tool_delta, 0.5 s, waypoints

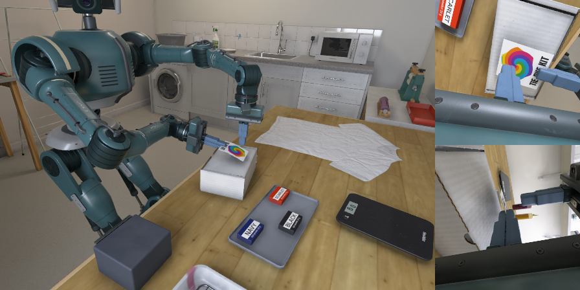R 29 384 789, 93 17 -33, 16 -99 -5, 0. L 93 355 766, 0 100 -1, -95 0 33, 0. Base. Camera 506, 1 44 90, 100 -3 0

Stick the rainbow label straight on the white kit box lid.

R498488499500502500501 L500499515 B500500500
